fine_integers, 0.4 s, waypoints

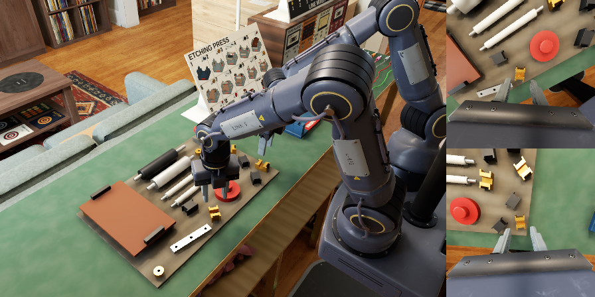R 418 72 97, 6 1 -100, 16 -99 0, 40. L 405 324 97, 5 -4 -100, -59 -81 0, 40. Base. Camera -6 799 773, 49 -60 -64, -77 -64 1
41761,7227,9726,-31265,-2591,-979,3958,40548,32367,9667,29630,-9677,962,3950,0,0,0

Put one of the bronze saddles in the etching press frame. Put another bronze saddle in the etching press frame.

41803,7290,6956,-31194,-2817,-1073,3958,40538,32354,6916,29653,-9680,1009,3950,3,7,2
